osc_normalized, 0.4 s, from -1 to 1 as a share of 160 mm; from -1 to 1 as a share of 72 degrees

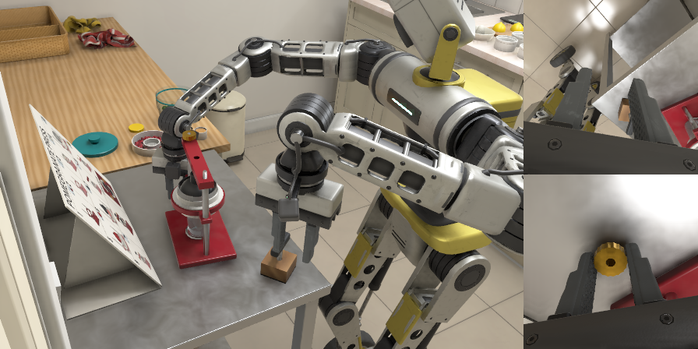R 537 -262 23, 0 0 -100, -89 45 0, 29. L 465 281 293, 0 0 -100, 69 -72 0, 36. Base. Camera 719 794 803, -30 -77 -56, -94 33 4

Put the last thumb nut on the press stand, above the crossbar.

[0.193, -0.005, 0.466, 0.002, 0.006, 0.371, 0.65, 0.000, 0.000, 0.000, 0.000, 0.000, 0.000, 0.34, 0.000, 0.000, 0.000]
